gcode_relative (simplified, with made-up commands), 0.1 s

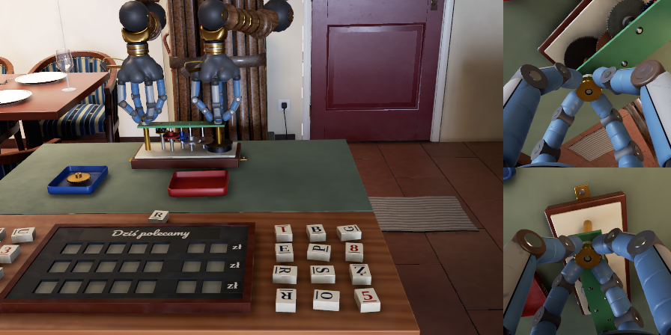R 484 -197 898, 0 0 -100, -50 86 0, 21, tips 0 -21 179, 22 0 179, 0 20 178, -19 0 178. L 497 17 897, 1 0 -100, -2 -100 0, 23, tips 0 23 178, 19 -1 178, 0 -20 178, -22 -2 178. Base. Camera 2003 86 1337, -93 1 -37, 3 100 -3

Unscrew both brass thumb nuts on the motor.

T1 G91 G1 X0.0 Y0.0 Z0.0 A0.0 B0.0 C10.3 S6.5
T2 G91 G1 X0.0 Y0.3 Z0.2 A0.1 B-0.1 C10.0 S7.5
